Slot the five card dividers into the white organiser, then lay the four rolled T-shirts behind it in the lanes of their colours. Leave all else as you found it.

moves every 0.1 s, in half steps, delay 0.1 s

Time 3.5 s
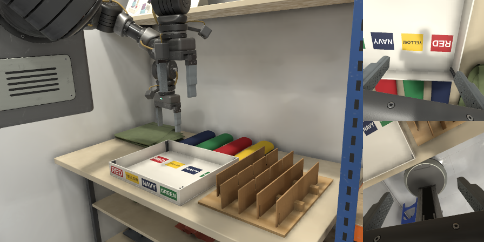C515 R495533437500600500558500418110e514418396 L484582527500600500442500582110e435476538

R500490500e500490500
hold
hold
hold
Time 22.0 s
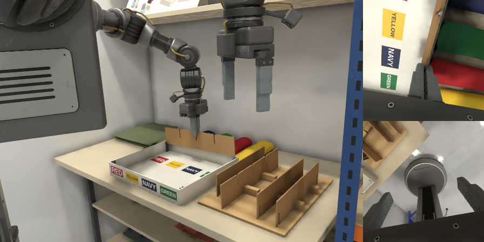C515 R526531385500600500530500405110e532417340 L509591528503600498569500572003e455488529

L501508497504500505500
L503510497504500505500
L503510497503500503500
L501506497503500501500
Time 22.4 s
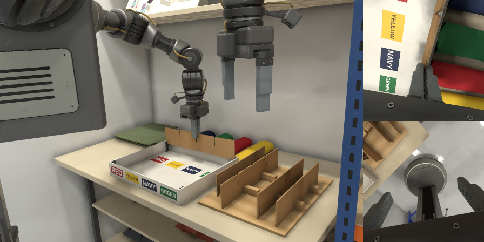C515 R526531385500600500530500405110e532417340 L509593527500600499569500572003e458489528

hold
hold
hold
L500510500
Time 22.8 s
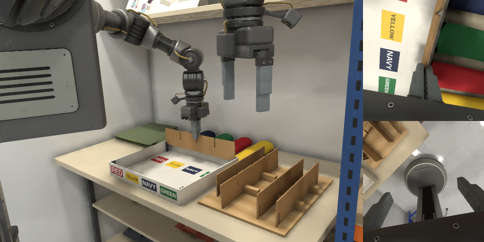C515 R526531385500600500530500405110e532417340 L509593527500600500569500572003e458489528

L500524500
L500536500
L500538500
L500534500e515514493
